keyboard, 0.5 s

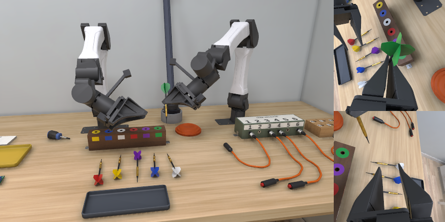R -79 277 742, 85 52 -12, 27 -62 -74, 33. L -7 263 831, -73 67 -10, 35 49 80, 4. Camera 1213, 0 34 94, 100 1 0

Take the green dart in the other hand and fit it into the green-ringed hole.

R> a27 f11 s12 i9 e9 l2 L> a16 r13 w12 i20 e6 x4
